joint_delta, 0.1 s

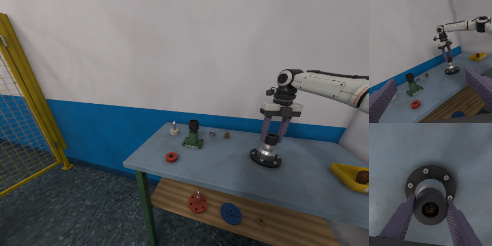R joints -49 122 49 58 109 -98 -160, 483 -551 108, -1 0 -100, -45 -90 0, 54. L joints 31 43 30 136 -63 79 -10, 325 167 309, 37 -93 -7, -92 -36 -14, 128. Torso joints 213. Camera 158 -30 397, 87 -30 -40, -33 -95 0

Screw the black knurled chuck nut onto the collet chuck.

R497492498514498511499490 L499500501500500500500500
